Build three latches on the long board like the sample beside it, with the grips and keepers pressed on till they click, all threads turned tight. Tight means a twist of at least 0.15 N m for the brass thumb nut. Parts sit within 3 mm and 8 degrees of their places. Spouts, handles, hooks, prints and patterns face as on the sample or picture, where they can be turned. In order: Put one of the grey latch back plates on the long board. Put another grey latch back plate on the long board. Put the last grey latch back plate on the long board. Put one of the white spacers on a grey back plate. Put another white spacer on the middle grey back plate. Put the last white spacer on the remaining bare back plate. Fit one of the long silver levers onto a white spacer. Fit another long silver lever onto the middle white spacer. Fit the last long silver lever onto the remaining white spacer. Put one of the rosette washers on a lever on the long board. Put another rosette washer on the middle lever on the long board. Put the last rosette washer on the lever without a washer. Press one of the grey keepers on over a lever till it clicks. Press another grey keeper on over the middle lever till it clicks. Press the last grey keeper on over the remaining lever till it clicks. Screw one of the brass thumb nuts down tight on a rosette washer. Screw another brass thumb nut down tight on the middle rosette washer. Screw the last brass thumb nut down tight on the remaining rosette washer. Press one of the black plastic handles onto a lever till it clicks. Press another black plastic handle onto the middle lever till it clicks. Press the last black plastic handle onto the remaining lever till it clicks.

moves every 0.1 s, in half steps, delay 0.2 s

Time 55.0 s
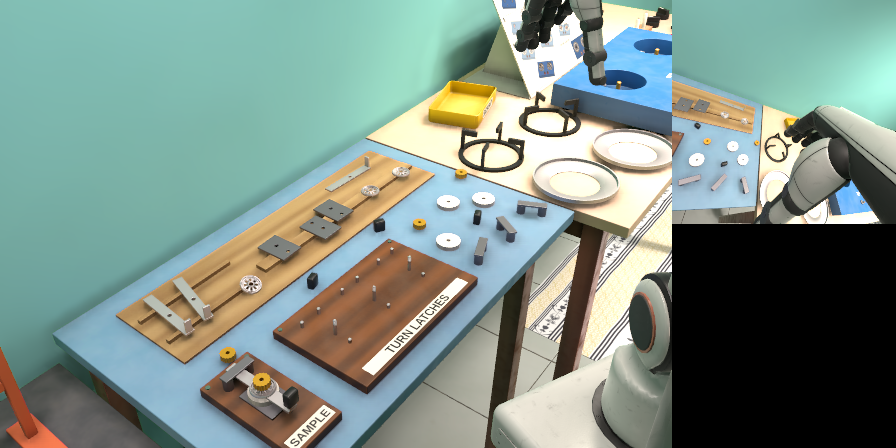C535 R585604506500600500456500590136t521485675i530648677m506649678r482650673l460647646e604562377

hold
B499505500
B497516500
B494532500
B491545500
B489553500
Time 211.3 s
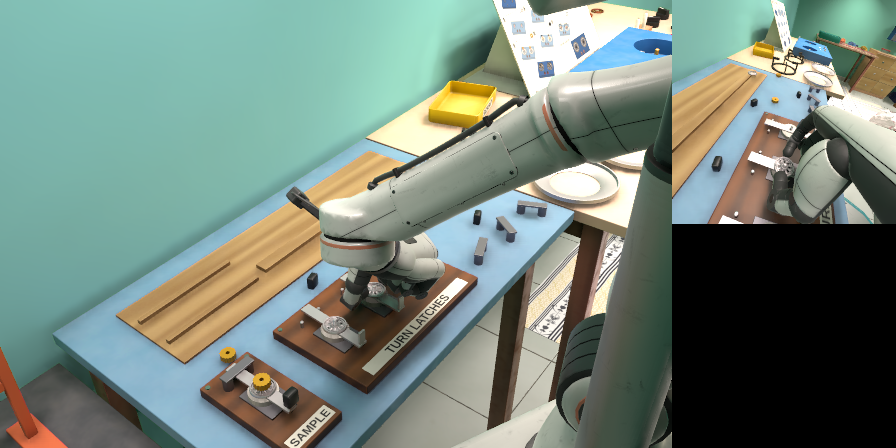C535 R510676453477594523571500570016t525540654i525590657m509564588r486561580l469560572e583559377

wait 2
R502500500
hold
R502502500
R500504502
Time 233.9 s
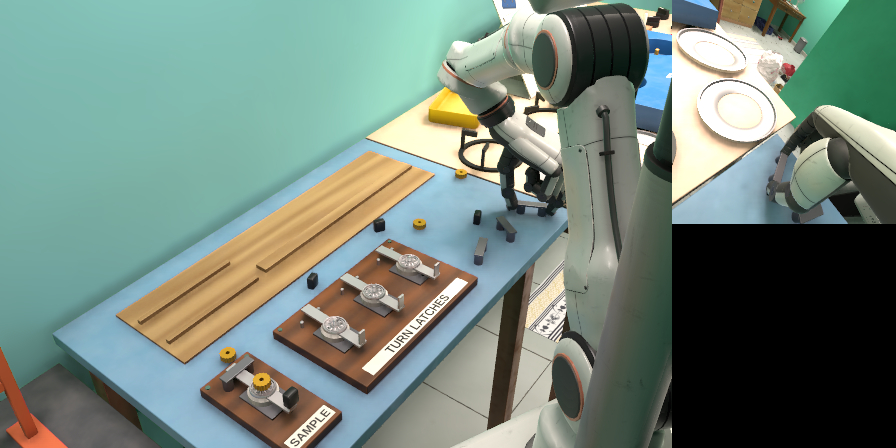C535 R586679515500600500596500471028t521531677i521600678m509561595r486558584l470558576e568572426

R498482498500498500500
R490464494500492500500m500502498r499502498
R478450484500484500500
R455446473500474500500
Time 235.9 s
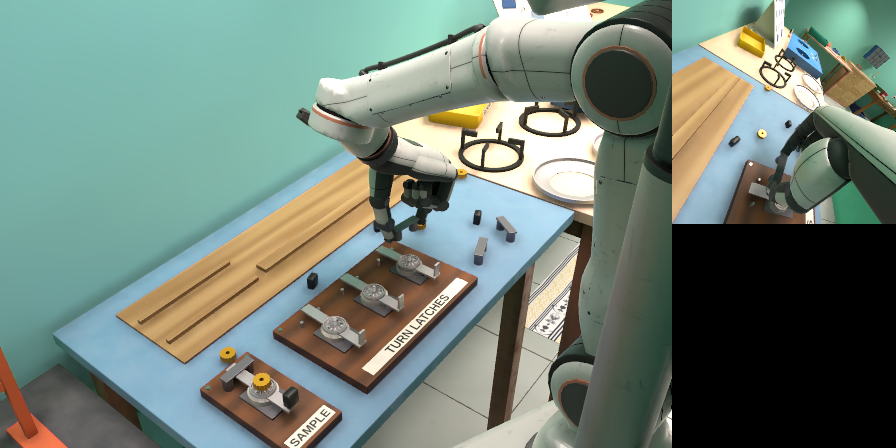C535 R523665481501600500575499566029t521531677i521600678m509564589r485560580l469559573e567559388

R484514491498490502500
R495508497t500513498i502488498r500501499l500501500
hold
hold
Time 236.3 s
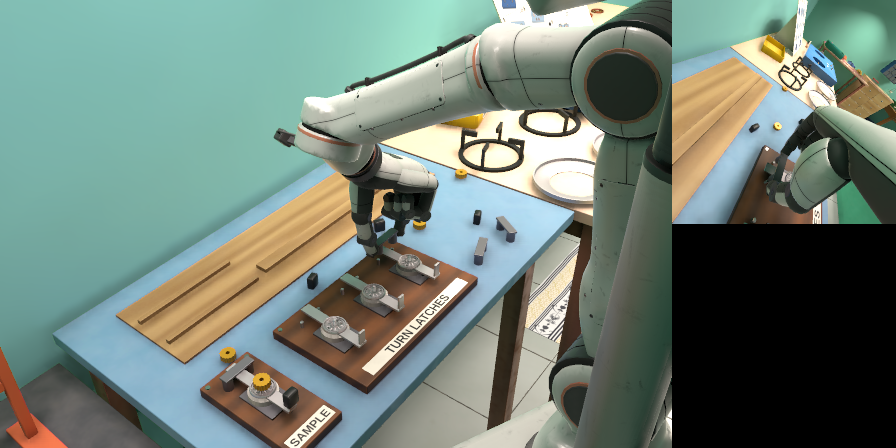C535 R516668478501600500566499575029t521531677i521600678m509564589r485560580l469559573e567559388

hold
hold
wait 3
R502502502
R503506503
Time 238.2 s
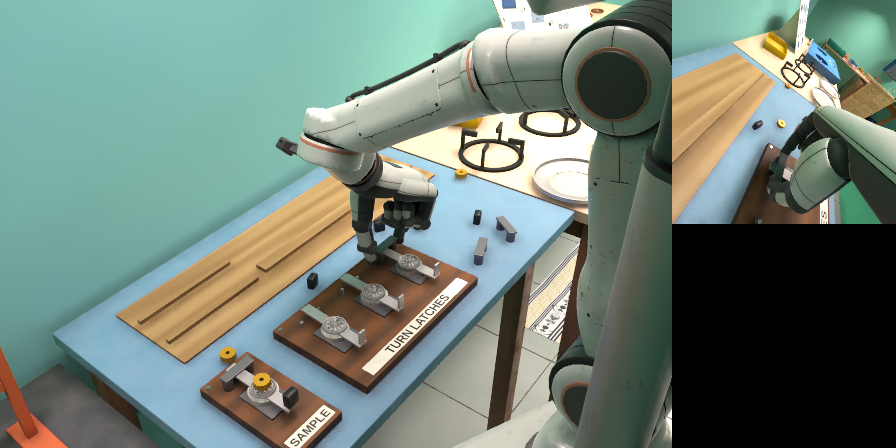C535 R516672478500600500567500575029t521532677i521600678m509564589r486561579l469560572e565560389

R502506500
R502506500
R502506500
hold
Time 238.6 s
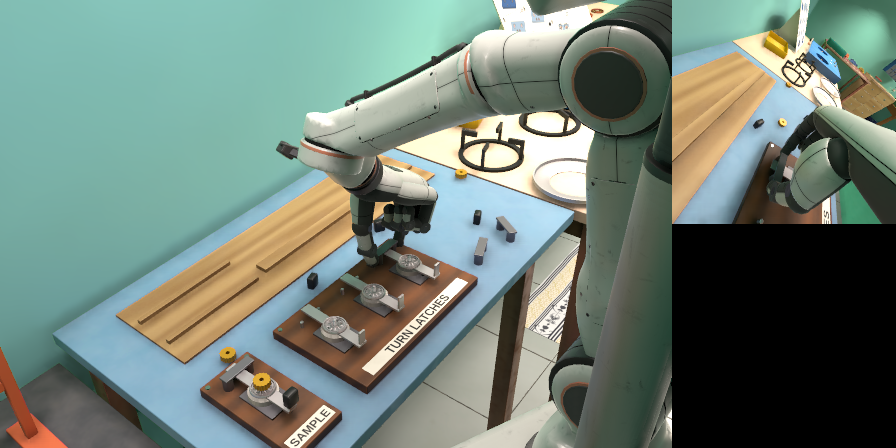C535 R516674478500600500567500575029t521532676i521600678m509564589r486561579l469560572e565560389

hold
Rt502519496i502481496m500500501r500500501l501499501
R502504502t503532491i504469491m500500502
Rt504540488i506462487m500500501
R500508500m500500499
R500510500r500501499l500500499
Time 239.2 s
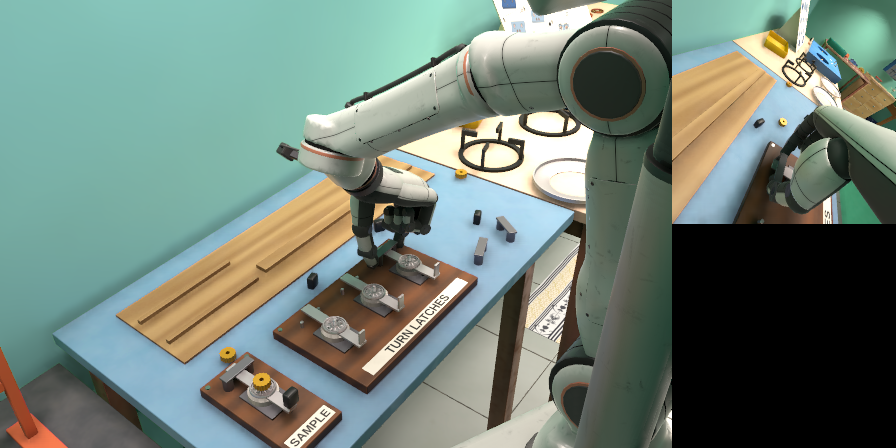C535 R516674478500600500567500575028t521532676i521599678m509564590r486561580l469559573e565560390

R500514502t505540487
R500516502
R500520502
R500522502500498500500
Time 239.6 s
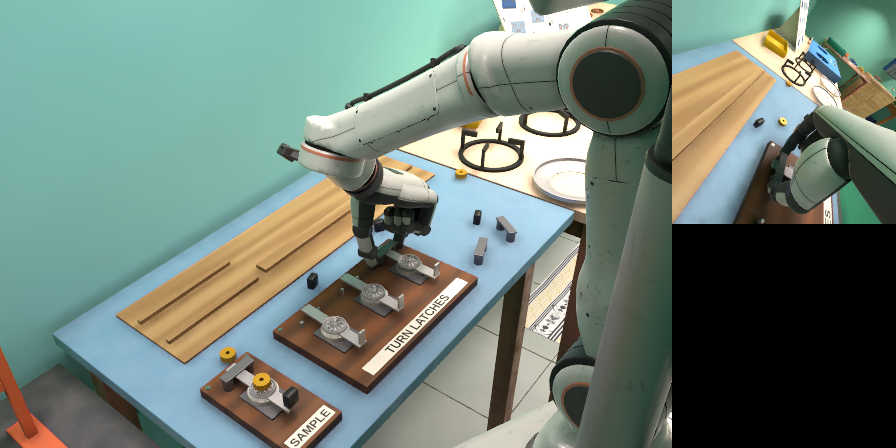C535 R516675478500600500567500574027t520533676i522599678m509564589r486561580l468559573e564560390

R500524502
R500500502500500500500
hold
hold
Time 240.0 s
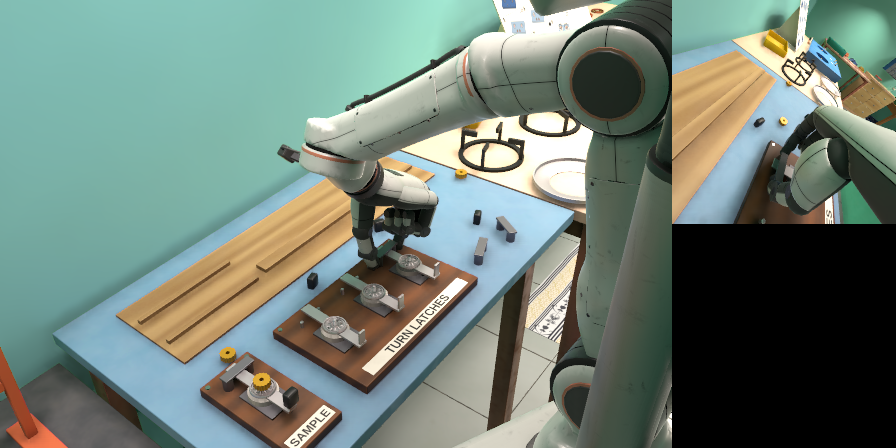C535 R516675478500600500567500574028t520532676i522599677m509563589r486561580l468559572e564560390

hold
hold
hold
R500500500500500500500
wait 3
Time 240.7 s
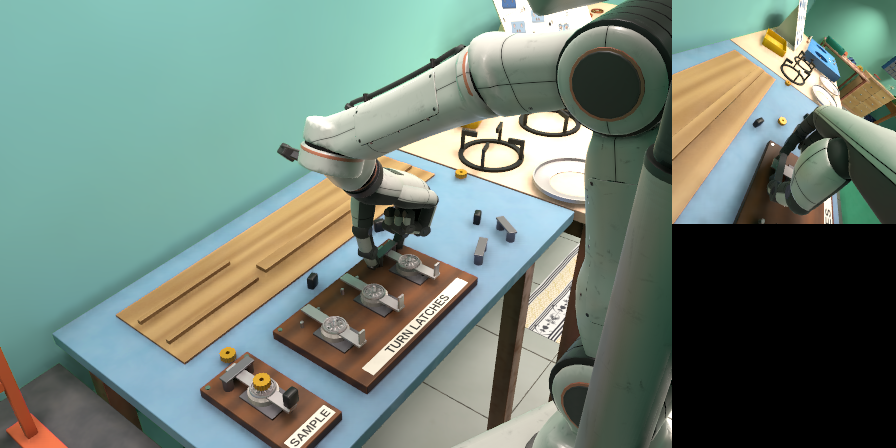C535 R516675478500600500568500573027t521532676i523599678m509563589r486561580l468559572e564560390

R502498500500500500500
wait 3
R500500500t504534491i503468490
R500500502500498500500t501515497i501486497
R500502502500496500500t500499500i501500500
Ri501501500
R500502500t501499500i501501500
Rt500499500i500502500
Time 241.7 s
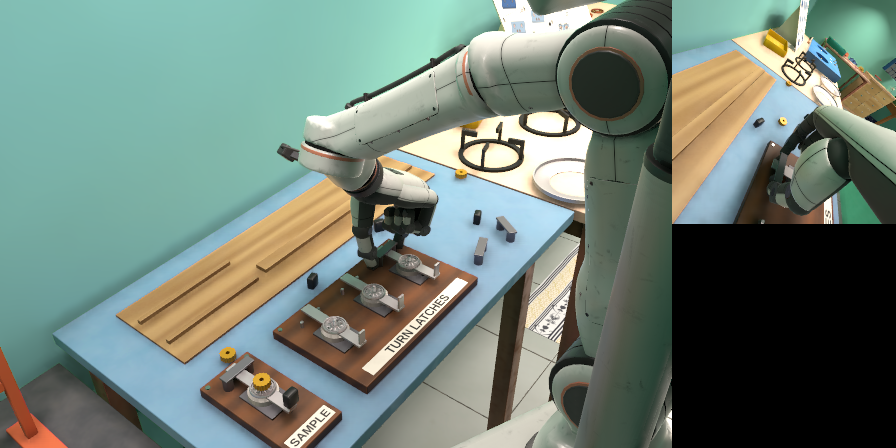C535 R516675478500600500567500574031t520530676i523600678m509563589r486561580l468559572e564560390

Rt500496500i500504500m500500501r500500501l500500501
Rt501492500i500508500m500499507r500500504l500499502
Rt501495500i499510500m500499508r500497508l501497507
Ri499508500m500500509r500498505l501498504
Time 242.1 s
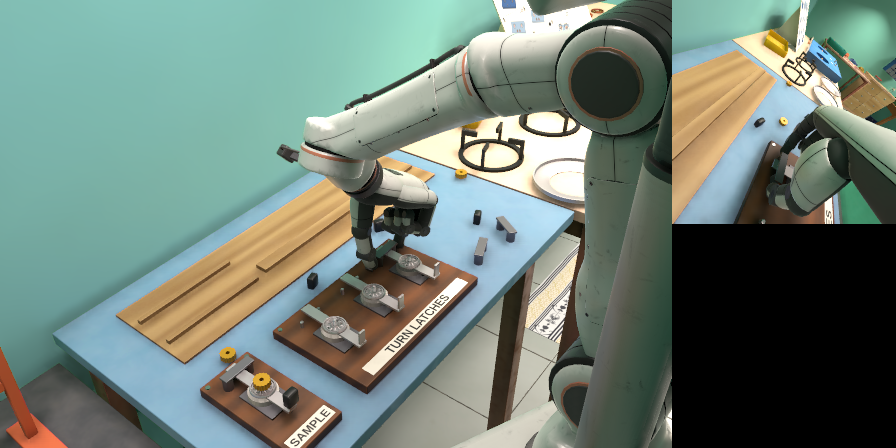C535 R516675478500600500567500574035t520527676i523604678m509563590r486561580l468559573e564560390

Ri498505500m500500508r500498507l501499507
Rm500499507r500498507l501499506
Rt500501500r500498505l501499505
Ri499500500r500500502
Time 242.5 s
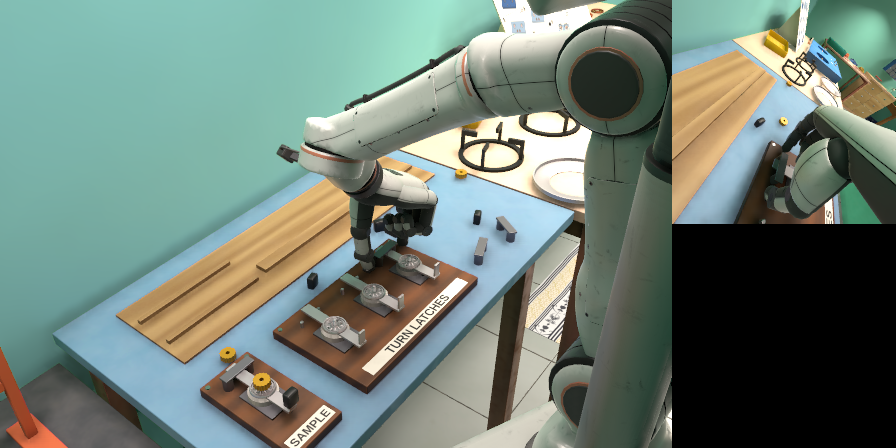C535 R516675478500600500567500574043t521523676i521613678m509562602r486558590l469556581e564560390

R502498500i500499500r500500501
R502490500
R502478500500498500500i501497500
R513458501500494500500i501496500
R530442504500490500500
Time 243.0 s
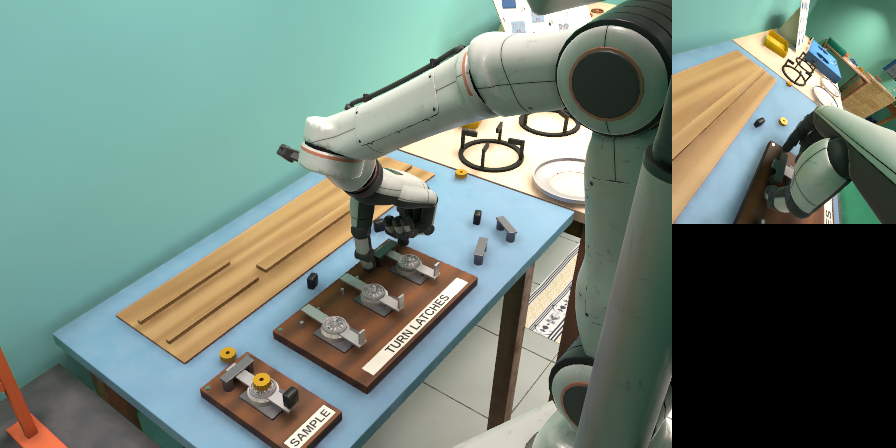C535 R516674478500600500567500574042t521524676i521613678m509561605r486557594l470555584e565560390

R559446507500484500500
R585468512500478500500
R597486513500476500500
R599496513502476500500
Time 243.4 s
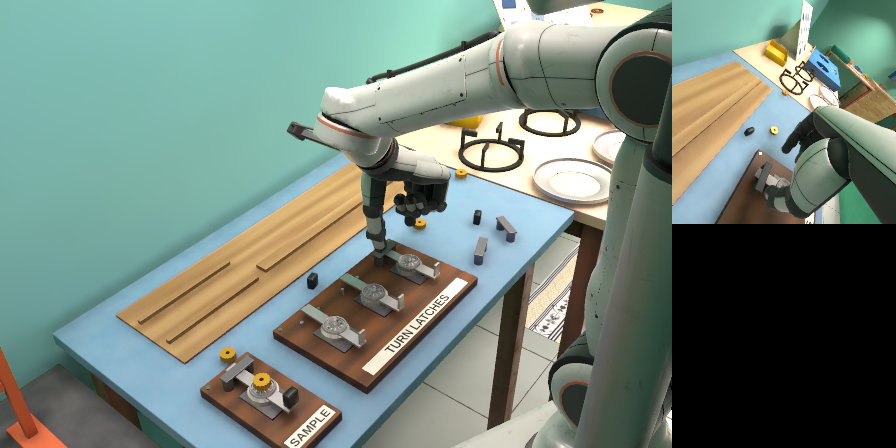C535 R522664479500600500561500579040t521524676i522609678m509561605r486557594l470555584e573559382

R599506513502474500500
R597516513502474500500
R580528511502478498500
R557540508502484498500
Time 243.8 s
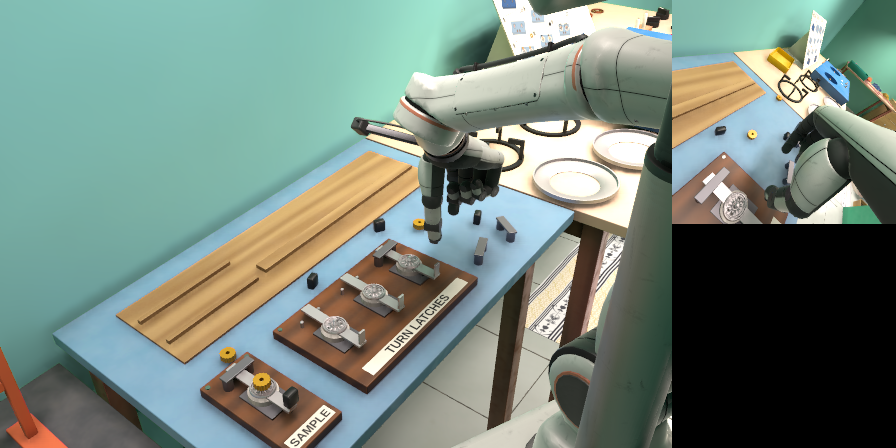C535 R543663482499600499544501590040t521524676i522609678m509561605r486557594l470555584e582560368

R531538503502490498500
R515528501
R504516501
R500506500502500500500
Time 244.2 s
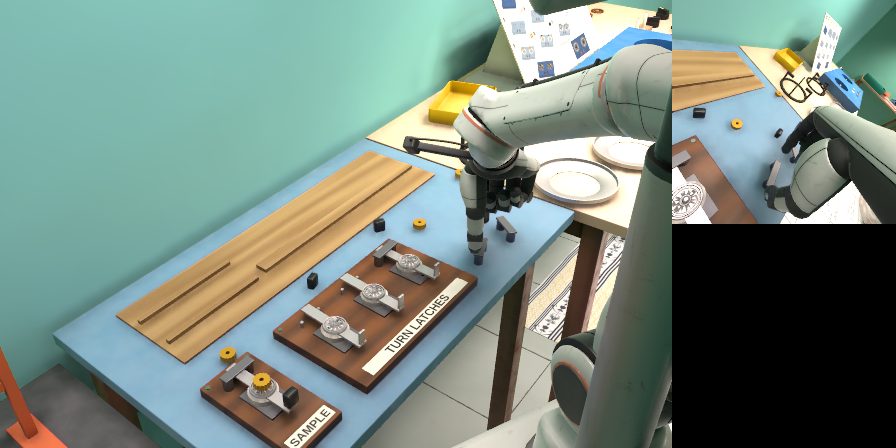C535 R556670484500600499532501595040t521524676i522609678m509561605r486557594l470555584e581560364

hold
hold
hold
R502502498
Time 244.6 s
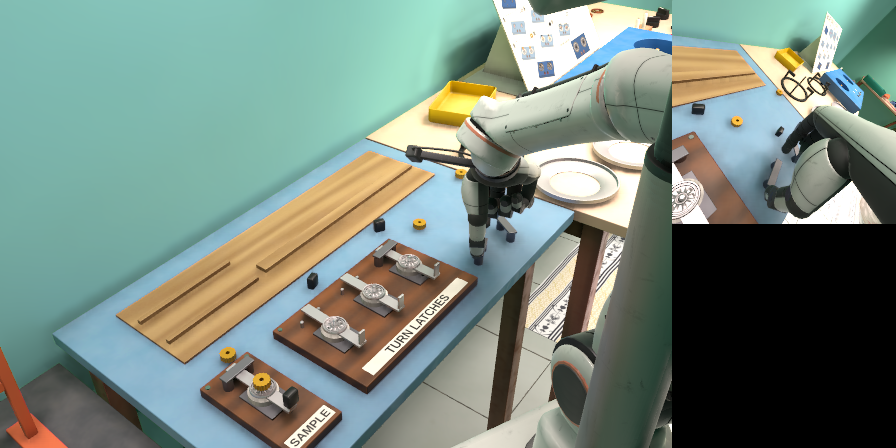C535 R556672484500600500531500595040t521524676i522609678m509561605r486557594l470555584e580560364

R503506495500502500500
R503508495500504500500
R502510498
R502512500
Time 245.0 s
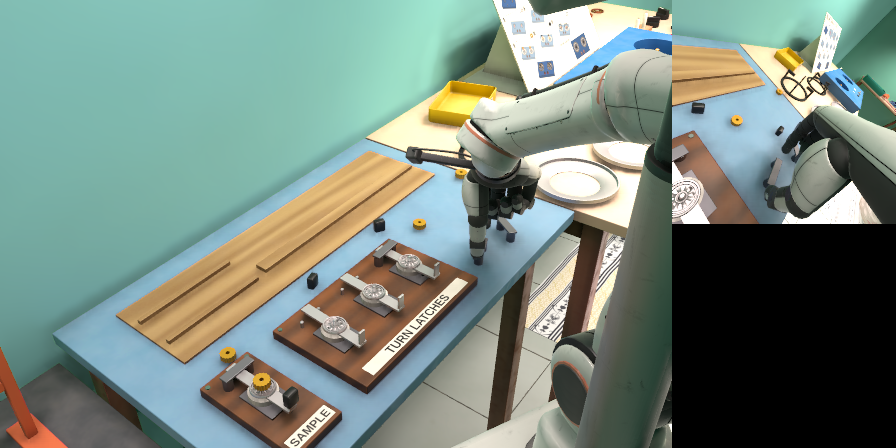C535 R557673484500600500532500595040t521524676i522609678m509561605r486557594l470555584e580560364

R502512500
R502510500
R500510500
R500510502
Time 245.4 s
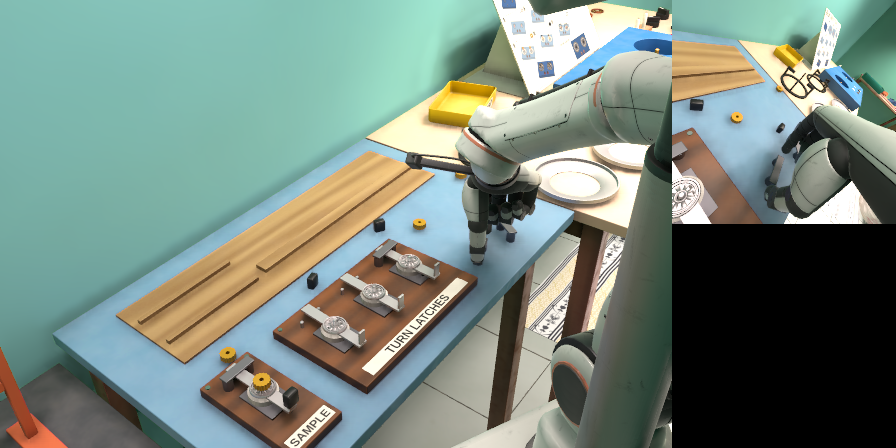C535 R557675483500600500533500594040t521524676i522609678m509561605r486557594l470555584e580560365

R500510500
R500508500
hold
hold
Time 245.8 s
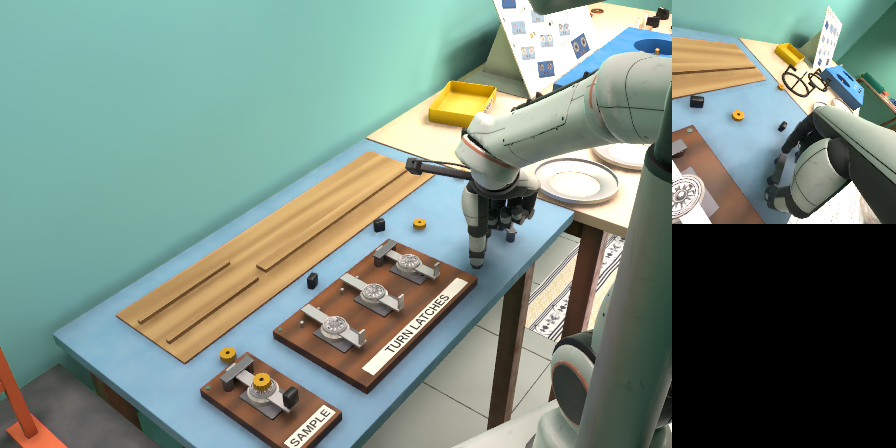C535 R557678484500600500533500594040t521524676i522609678m509561605r486557594l470555584e580560367

Rt500501500i500499500
Rt500505500i500496500
Ri500496500
Rt500505500i500496500
R502500500t500504500i500496500
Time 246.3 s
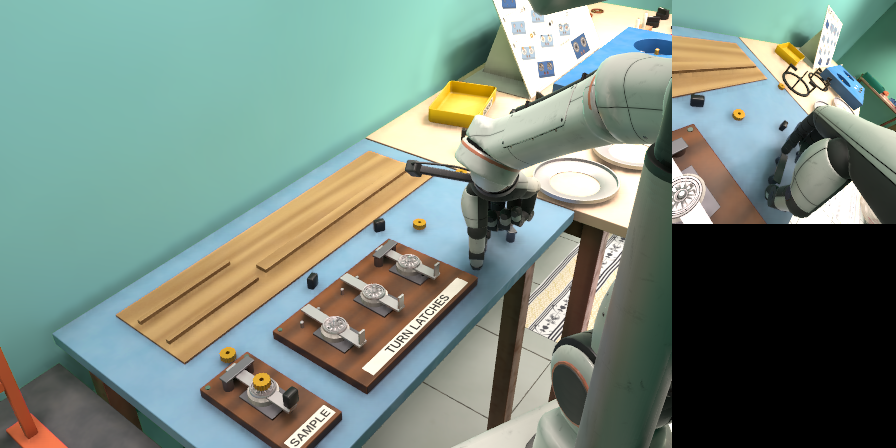C535 R557678484500600500533500594036t521527676i522607678m509561605r486557594l470555584e579560367

Rt500504500i500496500
Ri500496500
Rt500501500i500499500
Rt500505499i500494499m500500498r500500498l501501498
Rt501510498i501490498m500500495r500500496l501501496
Rt501511498i501489498r500500496
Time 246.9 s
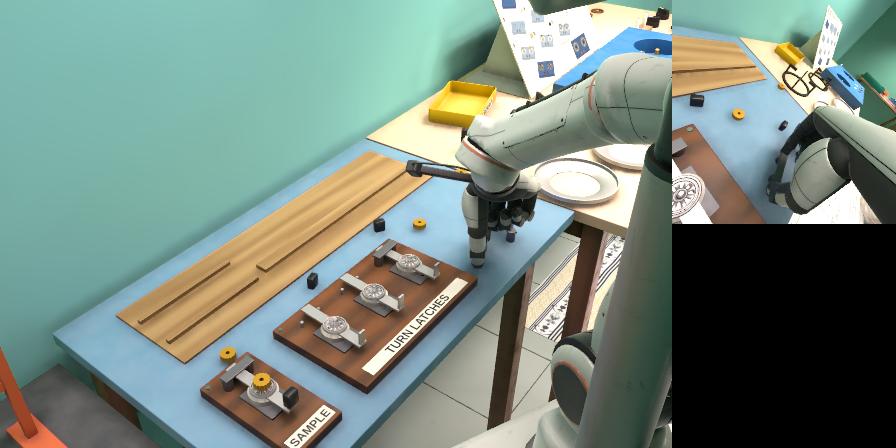C535 R557678484500600500533500594030t521531676i522603678m509561605r486557594l470555584e579560367

Rt501512498i501488498m500500495r500500496l501501496
Rm500500496r500500496l501501497
Rm500500496r500501496l500501497
Rm500500496r500501496l500501497
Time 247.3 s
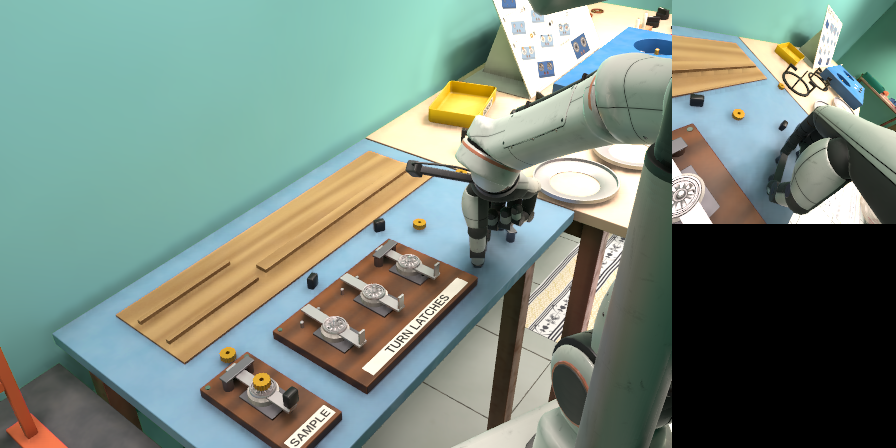C535 R557678484500600500533500594028t521532676i522601678m509562599r486557589l470556580e579560367

Rm500500496r499501496l500501497
R500494500m500500496r499501496l500501497
R500486500m500501496l500501497
R493466497500502500500r500502498
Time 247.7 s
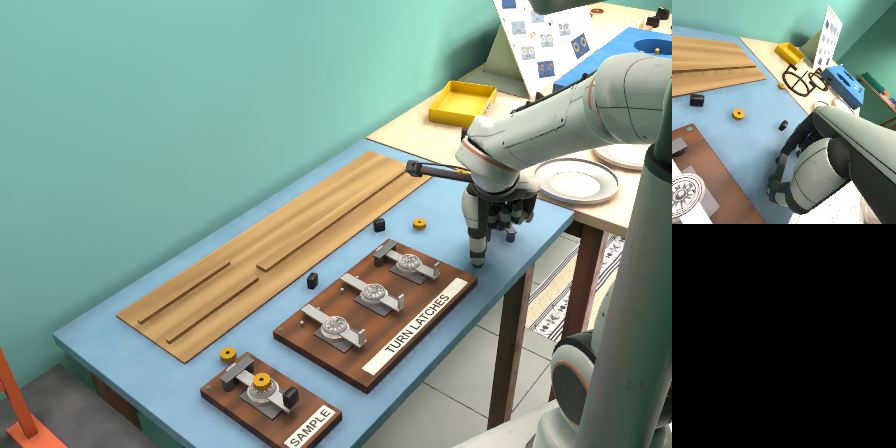C535 R557678484500600500533500594028t521532676i521601678m509562594r486558584l470558575e579560367

R484448493500506500500m500502498r500502498
R464438484500510500500
R441440472498512500500
R421452466498514500500
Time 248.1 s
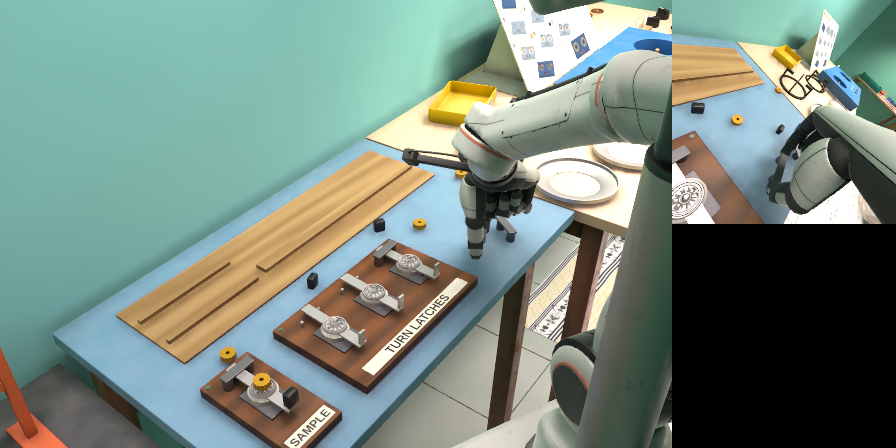C535 R555672483500600501535499594029t521532676i521601678m509563590r486560580l469559573e581560364

R412470464498516500500
R408486463498516500500
R405494462498516500500
R405500460496516501500
